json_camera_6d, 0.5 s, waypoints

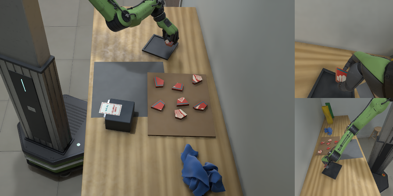R 121 -305 1779, 0 63 78, 81 46 -37, 24, tips 14 19 125, 15 73 125, 6 44 68, -10 41 60. Base. Camera 1231, 6 -64 -77
{"arm": {"position": [0.121, -0.305, 1.779], "rotation": [0.588, -0.630, 0.507, 0.809, 0.456, -0.372], "gripper": 0.024, "thumb": [0.014, 0.019, 0.125], "index": [0.015, 0.073, 0.125], "middle": [0.006, 0.044, 0.068], "ring": [-0.010, 0.041, 0.060]}, "base": [0.000, 0.000, 0.000]}

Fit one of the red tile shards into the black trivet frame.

{"arm": {"position": [0.120, -0.295, 1.792], "rotation": [0.588, -0.630, 0.508, 0.809, 0.454, -0.373], "gripper": 0.009, "thumb": [0.014, 0.024, 0.124], "index": [0.015, 0.070, 0.125], "middle": [0.006, 0.044, 0.069], "ring": [-0.010, 0.041, 0.060]}, "base": [0.000, 0.000, 0.000]}
